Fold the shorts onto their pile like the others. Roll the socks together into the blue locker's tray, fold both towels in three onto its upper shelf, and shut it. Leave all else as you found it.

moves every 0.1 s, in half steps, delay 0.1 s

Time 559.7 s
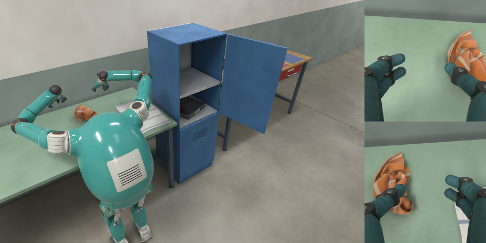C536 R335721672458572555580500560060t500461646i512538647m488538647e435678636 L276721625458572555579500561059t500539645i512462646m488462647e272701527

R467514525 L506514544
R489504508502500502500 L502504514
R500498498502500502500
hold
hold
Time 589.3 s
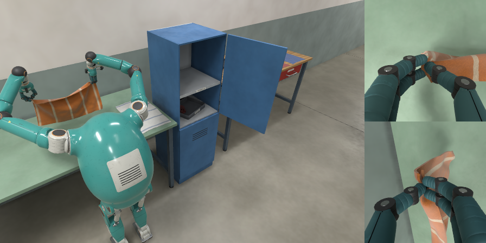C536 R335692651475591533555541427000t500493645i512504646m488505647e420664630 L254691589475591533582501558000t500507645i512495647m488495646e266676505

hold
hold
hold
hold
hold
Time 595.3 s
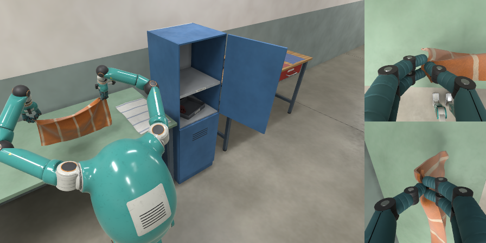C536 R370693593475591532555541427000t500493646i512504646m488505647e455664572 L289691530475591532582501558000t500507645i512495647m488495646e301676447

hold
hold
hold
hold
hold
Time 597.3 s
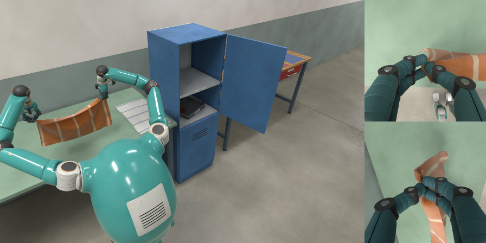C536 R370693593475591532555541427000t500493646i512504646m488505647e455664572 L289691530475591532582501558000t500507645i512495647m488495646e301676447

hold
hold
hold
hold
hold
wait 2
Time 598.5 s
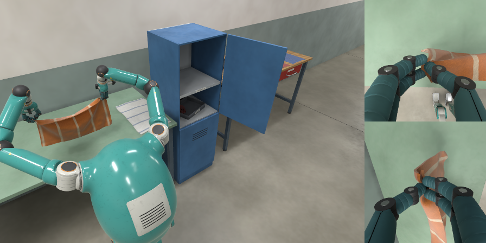C536 R370692594475591532555541427000t500493646i512504646m488505647e455664572 L289691531475591533582501558000t500507645i512495647m488495646e301676447

R469510541 L468510543
R463516552502500502500 L461514552502500502500
R463514552 L461514552t500484492i500514493m500511494
R464510547 L463512550t500481490i500517492m500514493
R466510545 L464512547t500479488i500519490m500516492
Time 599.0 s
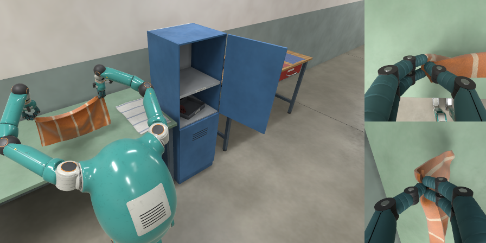C536 R361696606475591533555541428000t500493646i512504646m488505647e445666570 L279694543475591533582501558000t500507645i512495647m488495646e305677458

R471520538502502502500 L471518538502500502500t500476486i500521489m500518491
R478526527 L478526527t500474484i500523487m500520489
R483528523502500502500 L481528523t500475484
R485526522 L483528523502498502500t500480489i500518491m500515493
R483528523502500502500 L485528522t500486493i500513494m500510495
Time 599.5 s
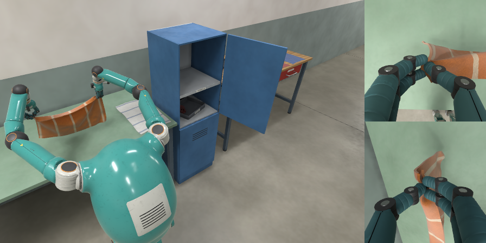C536 R355702614474591534555542428000t500493646i512504646m488505647e437670568 L273701551474590534581501558000t500506645i512495647m488496646e308679466

R485528520502500502500 L485528520502500502500
R495528505 L497528505
R508528489 L508528487
R516528482 L515528480500500500500
R515530480 L517530479
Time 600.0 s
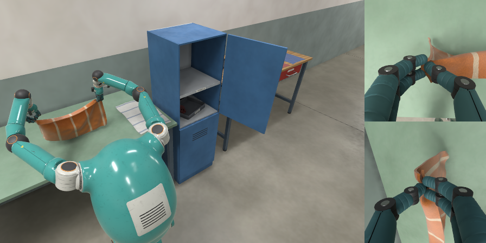C536 R355711613473590535554544428000t500493646i512504646m488505647e439674570 L273710551474590535581502558000t500506645i512495648m488496646e306683463

R515532480498500498500 L515530480498500498500
R517532479 L515532480
R521534475496500499500 L519534475498500498500
R524538468495500497500 L524538466495500497500
R525540466495500497500 L525540464495500497500
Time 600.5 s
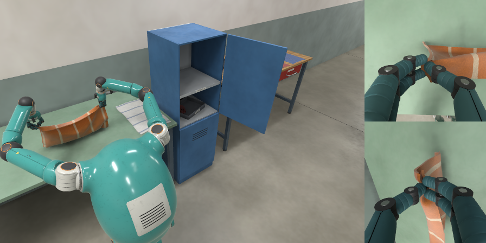C536 R360720606475591532555541427000t500493645i512504646m488505647e447678574 L279719544475591532581502558000t500506645i512495648m488496646e301688454

R525542466495500497500 L525542466495500497500
R525540466495500497500 L527542466495500497500
R525540466495500497500 L527540466495500495500
R525540466495500495500 L525540466495500495500
R525542466493500495500 L525540464493500497500
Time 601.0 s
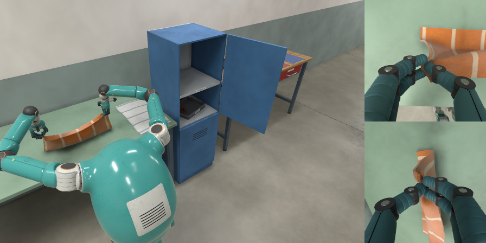C536 R367731598478593529556537426000t500493645i512504646m488505647e455681577 L285729535478593529581501558000t500506645i512495648m488496646e298693445

R525542466 L525540464493500497500
R525540466495500497500 L525540466495500497500
R525540466495500497500 L525540466495500497500
R525540466495500497500e519506503 L527542466495500495500
R527542466 L527542466495500495500
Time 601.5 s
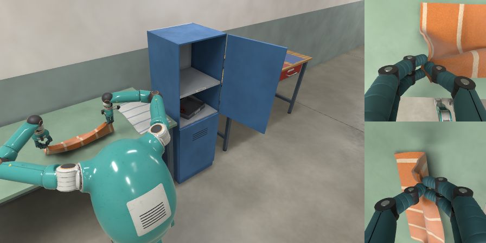C536 R375743587481595525558532425000t500493645i512504646m488505647e460685579 L293742525481595525581501558000t500506645i512495648m488496646e297696437

R527542466 L527542464493500495500
R527544466 L525542464493500495500
R527544464 L525542464493500495500
R527544464498502498500 L527544464493500495500
R527544466 L527544464493500495500
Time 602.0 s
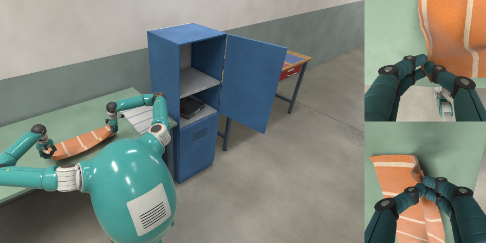C536 R383755577481595524557531424000t500493645i512504646m488505647e466689580 L301754515485597519581501558000t500507645i512495648m488496646e296699430

R527544464 L527542464493500495500
R527544464 L525542464495500495500
R527544464 L525542464495500497500
R525542466 L525542466493500497500
R520528473 L522528473495500495500
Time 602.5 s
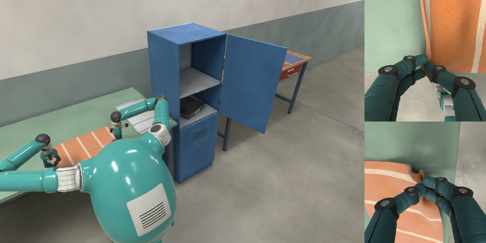C536 R389765568481595524557531424000t500493645i512504646m488505647e469695580 L307764506489598514581501558000t500507645i512495648m488496646e297702424

R515514480498500498500 L515514480497500496500
R514508482e502496500 L512508484498500498500
R512508484497500496500 L514508484496500499500
R512508484 L514508484
R512508484498500498500 L512508484498500498500
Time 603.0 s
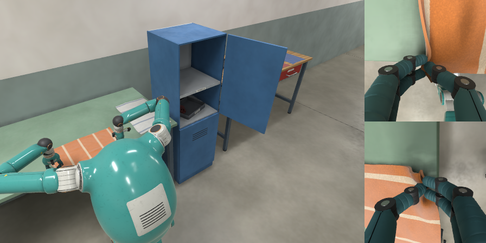C536 R394769563483596522558528423000t500493645i512504646m488505647e470695580 L312767500491599512581501558000t500507645i512495648m488496646e297703422

R509506491 L507506489
hold
L500500500
hold
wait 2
R498498500
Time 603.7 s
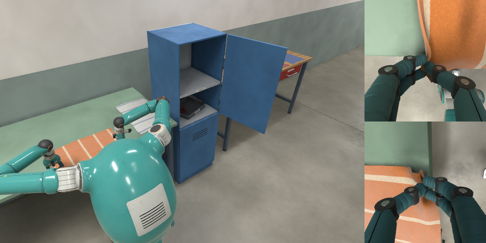C536 R394769562483596522558528423000t500493645i512504646m488505647e470696580 L312768499491599511581501558000t500507645i512495648m488496646e297703421

L500500502
R498500500
hold
hold
R502500498t500529481m500477487 L498500498t500486493i500513494m500510495
R503502495t500518488i500489492m500487492 L495500497t500495496i500504496m500502498
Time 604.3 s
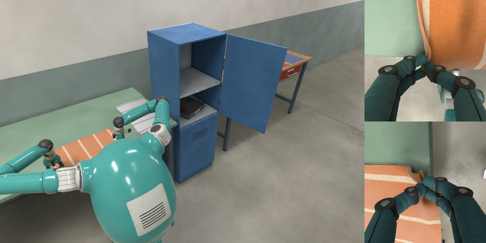C536 R394769562483596522558528423000t500493645i512504646m488505647e470696580 L312768500491599511581501558000t500507645i512495648m488496646e297703421

R505502495t500496497i500508498m500507498 L493500495t500510499i500489499m500488500
R505502495t500480500i500522500m500521500 L493500495t500521500i500479499m500478500
R503502495t500477501i500524501m500523501 L493500497t500523501i500477500m500477501
R503502495t500480502m500519501 L493500497t500515501i500484500m500485500
R503502493t500492500i500508500m500508500 L495500497t500506500i500493500m500494500
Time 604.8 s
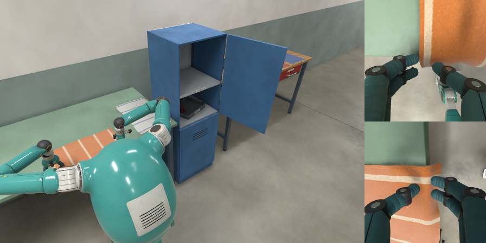C536 R395770561483596522558528423037t500472645i512527646m488526647e470696580 L311768499491599511581501558038t500528645i512474647m488473647e297702419

R505502493t500498500i500502500m500502500 L495500497t500501500
R505502495t500501500 L495500497
R503502495i500499500 L493498495
hold
hold
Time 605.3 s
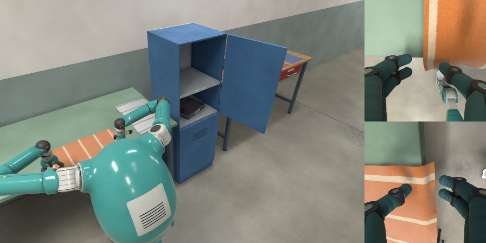C536 R396770559483596522558528423040t500471645i512528646m488528647e470697580 L309768497491599511581501558040t500529645i512472647m488472646e297701418

hold
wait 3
R502484502500496500500 L496488499
R504468501502492498500 L493474497502500500500
R504460501502490498500 L491466495502498502500
R502460502502490498500 L493468495502498502500
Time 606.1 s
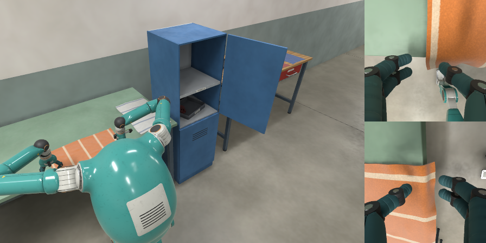C536 R397764560483596522562528426040t500471645i512528646m488528647e472693580 L308763497491599512581500559040t500529645i512472647m488472646e297699417

R502460502502492498500 L491468495502498502500
R501462504502490498500 L492470497502500502500
R497468510505480495500e504470497 L491472505505500503500
R491472520509472493500e498476498 L488474514507500503500
R487476522511468492500e496484499 L486476518507500503500
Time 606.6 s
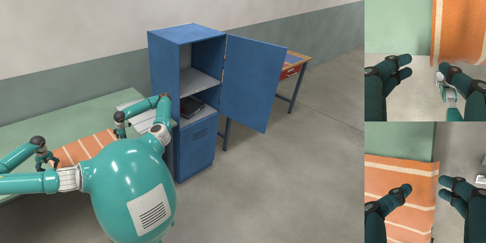C536 R396755562483596524574528439040t500471645i512528646m488528647e473687579 L305755498488598516581500559040t500529645i512472647m488472646e297695415

R487478522511468492500 L486478518505498505500
R487476524511468490500 L488476518505498505500
R487476522511468490500 L489476520507500505500
R487476522511468492500 L486478518507500505500
R489476522511468492500 L486478518507500505500
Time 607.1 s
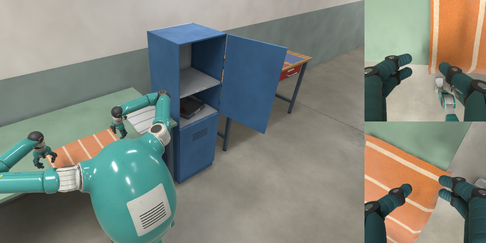C536 R392749568483594528591526467040t500471645i512528646m488528647e472683579 L302749503484596521580500560040t500529645i512472647m488472646e297694416

R489476524511468492500 L488476518507500503500
R489476524511468492500 L488476518507500503500
R487476524511468492500 L488476518507500505500
R487476522513468492500e497482496 L488476518505500505500
R487476522513466492500 L486476518505498505500
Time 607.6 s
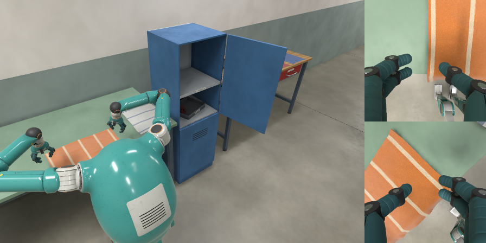C536 R389743574481593532597522495040t500471645i512528646m488528647e472680578 L299743507480594526580500560040t500529645i512472647m488472646e297693418

R489478522511468492500 L486478518507498505500
R489480524511468492500 L488480518507500503500
R487474524511468492500 L489476520507500505500
R487474522511468492500 L486476518507500505500
R489476522511468492500 L486476518507500505500
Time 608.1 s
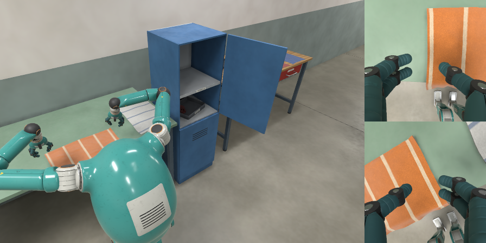C536 R386736581477591536594512530040t500471645i512528646m488528647e472677578 L295736513476592532580500560040t500529645i512472647m488472646e297692421

R489476524511466492500 L488476518507500505500
R489476524511466492500 L489476520507500505500
R489476524513468492500 L487476520507500503500
R489478524511470494500 L488478518505500503500
R492486513506482497500 L493488509503498504500
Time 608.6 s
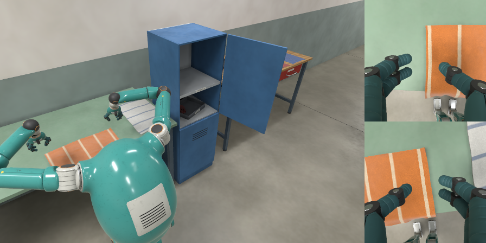C536 R383730587472589537583502556040t500471645i512528646m488528647e473675577 L291730518473589537580500560040t500529645i512472647m488472646e297692423

R499496504502494498500 L498496502
hold
hold
R523494517 L503532504490502489500
R546488536e550490493 L503562510481502480500
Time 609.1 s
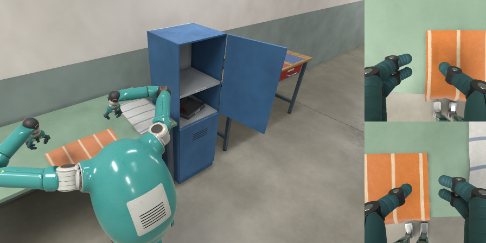C536 R384728590472588537579500561040t500471645i512528646m488528647e475675577 L291731519474590535580500561040t500529645i512472647m488472646e297693425

R555488545 L506576513479500477500e498528543
R553486545 L506572511479500477500e501524546
R553484543 L504570512479502477500
R553484543 L504574512476502475500
R553488543 L506576511477502477500
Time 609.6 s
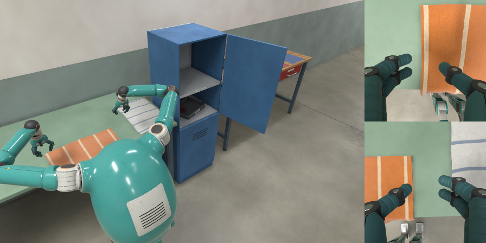C536 R397724601472588537579500561040t500471645i512528646m488528647e490674575 L293749521493598517580495560040t500529645i512472647m488472646e297701438

R548488542 L506568511479502479500
R530492524 L503540506488500488500
R511496508
L500502498
L500500500
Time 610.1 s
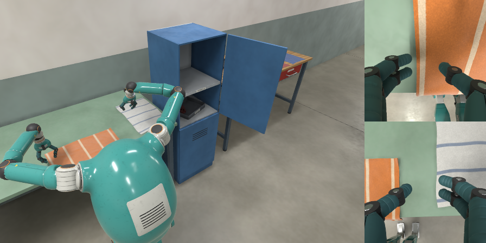C536 R405722608472588537579500561040t500471645i512528646m488528647e495674573 L294761523506600505579492560040t500529645i512472647m488472646e299706445

L500504502500500500500
L498526502
L498548500
L500542498
L500524500
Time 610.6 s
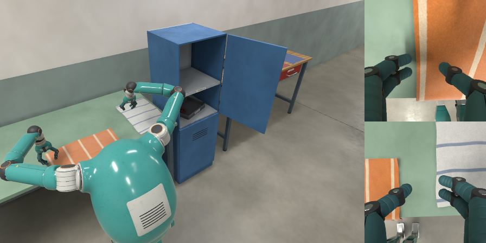C536 R405723608472589537579500561040t500471645i512528646m488528647e495674573 L294768523506600505579492560040t500529645i512472647m488472646e299709445

L500514500
L500514500
hold
hold
L502502500t500496500i500504500m500504500
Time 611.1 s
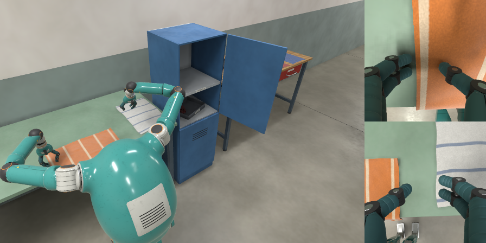C536 R405722607472588537579500561040t500471645i512528646m488528647e495674573 L294771523506600505579492560040t500529645i512472646m488472646e299710445

L504502501502500498500t500495500
L505502503t500495500i500504500m500505500
L505502503t500495500i500504500m500504500
L507502505502500498500t500495500i500504500m500504500
L507502505t500495500i500504500m500504500
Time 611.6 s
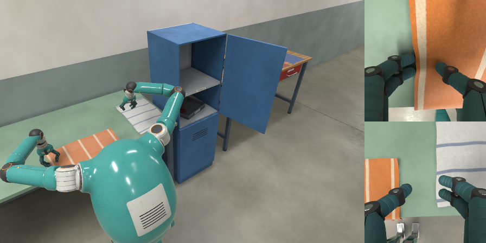C536 R405722608472589537579500561040t500471645i512528646m488528647e495674573 L295771524507600506579491560026t500522645i512478646m488479646e299710445

L505502503502500498500t500495500i500504500m500504500
L505502503t500495500i500504500m500504500
L505502503502500498500t500495500i500504501m500504501
L507500505t500495500i500504501m500504501
L507500505502500498500t500495500i500504500m500504500
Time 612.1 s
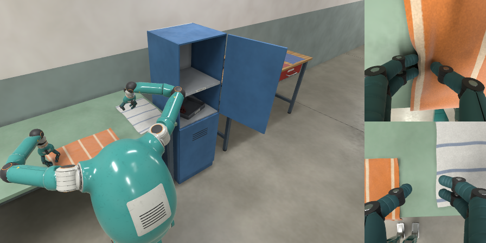C536 R405722607472589537579500561040t500471645i512528646m488528647e495674573 L296771525508599507579489560015t500515645i512483647m488484647e299711445

L507502505t500495500i500505500m500505500
L505502503502500498500t500495500i500505500m500505500
L505500503t500495500i500505500m500505500
L502500502502500498500t500495500i500505500m500505500
L502500502t500494500i500505500m500506500
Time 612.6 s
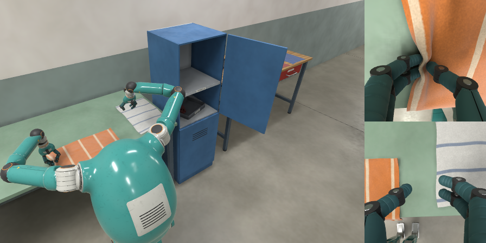C536 R405722608472589537579500561040t500471645i512528646m488528647e495674573 L297771526510599508579487560004t500509646i512488647m488489647e299711446

L500502500500500498500t500494500i500506500m500506500
Lt500498499i500507499m500507499
Li500508499m500503499
Li500509498
Li500508498
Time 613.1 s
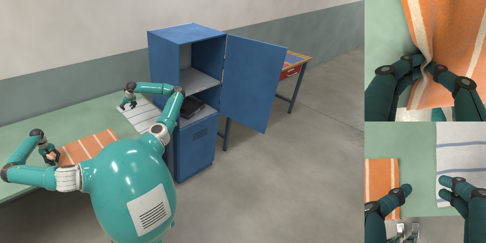C536 R405722608472589537579500561040t500471645i512528646m488528647e495674573 L297771525511599508579486560002t500511647i512493648m488491648e299711446

Lt500490496i500507497m500508497
L500500502t500478489i500515492m500517492
L502492502t500469481i500523486m500524487
L505480503498500502500t500467479i500525485m500525486
L505474505
L507474505498500502500t500469480i500524486
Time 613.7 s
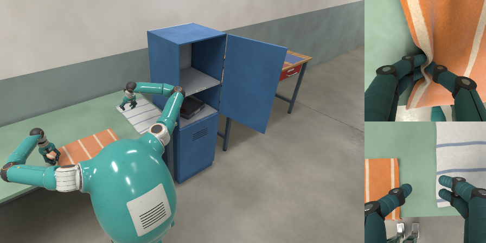C536 R405722608472589537579500561040t500471645i512528646m488528647e495674573 L298768526510599508579487560000t500509646i512494647m488493647e299710447

L509472507498500502500
L511470508497500505500
L514470510497500505500
L514470510497500505500
L514470510495500505500
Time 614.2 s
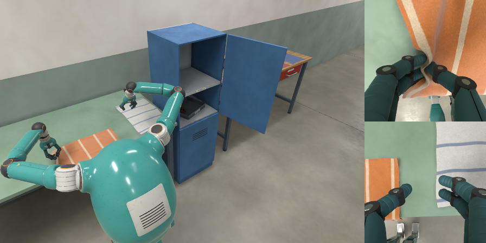C536 R405722608472589537579500561040t500471645i512528646m488528647e495674573 L301760528507600506579491561000t500509646i512494647m488493647e300706450

L514470510495500507500
L516472514495500509500
L523472517493500509500
L525474519491500509500
L525474521492500511500
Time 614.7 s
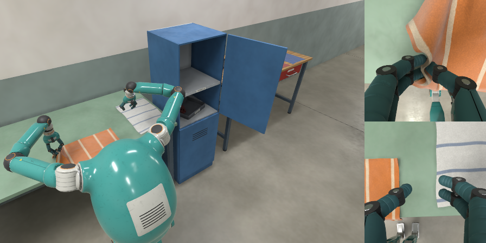C536 R405722608472589537579500561040t500471645i512528646m488528647e495674573 L306752532500600500579500561000t500508646i512494647m488493647e302702458

L527474520492500511500
L527476518492500511500
L527482520492500511500e522474541
L530488524492500511500e524466541
L532490524492500511500e526464543
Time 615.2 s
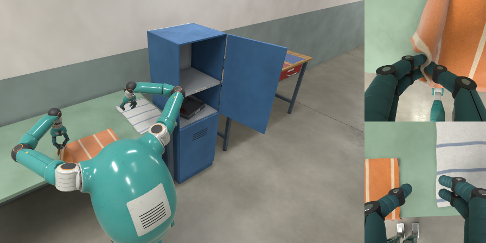C536 R405722608472588537579500561040t500471645i512528646m488528647e495674573 L314746538488599491579515560000t500508646i512493647m488493647e308695469

L531492522492500511500e528468542
L530488524492500511500e532466542
L527492522493500509500e532470540
L518496514495500505500
L507496505498500502500
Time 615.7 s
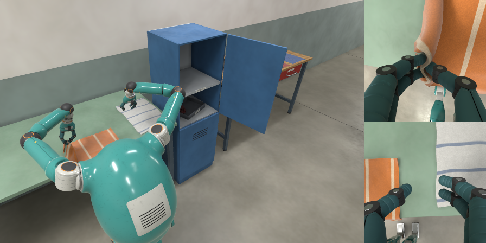C536 R405723608472589537579500561040t500471645i512528646m488528647e495674573 L320744543480597485577525559000t500508646i512493647m488493647e315688479

L500500500
hold
hold
hold
hold
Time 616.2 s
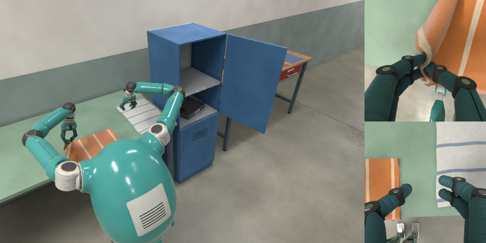C536 R405722608472589537579500561040t500471645i512528646m488528647e495674573 L321744543479597484577526559000t500508646i512493647m488493647e315688479

hold
hold
hold
hold
hold
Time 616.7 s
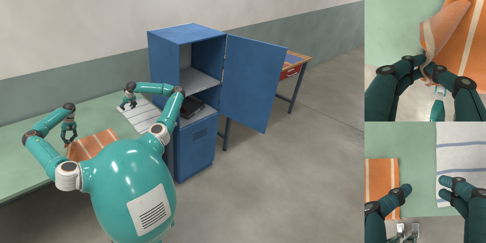C536 R405722608472589537579500561040t500471645i512528646m488528647e495674573 L321744543479597484577526559000t500508646i512493647m488493647e315688479

hold
hold
hold
hold
hold
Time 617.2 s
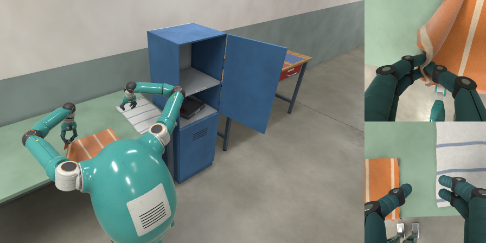C536 R405722608472589537579500561040t500471645i512528646m488528647e495674573 L321744543479597484577526559000t500508646i512493647m488493647e315688479

L514506510495500505500
L527512518492500511500e536494539
L532514524490500514500e547486546
L530512524490500514500e549490544
L532514524490500514500e553496545
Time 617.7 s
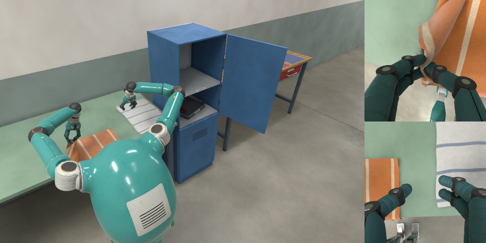C536 R405722608472589537579500561040t500471645i512528646m488528647e495674573 L326746548471593477574537556000t500508646i512493647m488493647e324686488

L532514524490500516500e557498542
L527518522490500516500e559506542
L525528519490500514500
L525532519490500514500
L525532519488502516500
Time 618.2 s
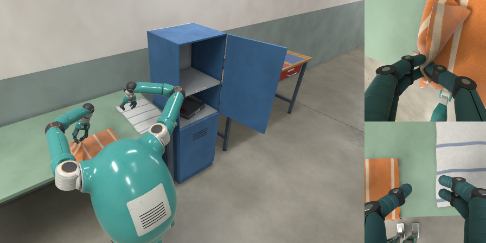C536 R405722608472589537579500561040t500471645i512528646m488528647e495674573 L334752553459586468568552552000t500508645i512493647m488493647e340690500

L525532519488502516500
L525532517490500514500
L518530514492500511500
L512528510493500509500
L509528509495500509500
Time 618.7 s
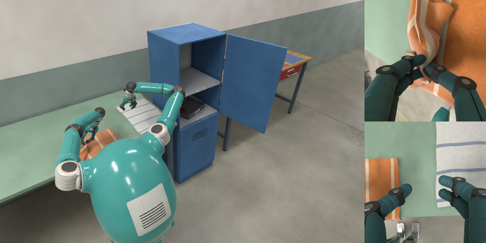C536 R405722608472589537579500561040t500471645i512528646m488528647e495674573 L338760557450578461562563547000t500508645i512493647m488493647e359701507

L511526508495500509500
L508518503
hold
L496500501500502502500
hold
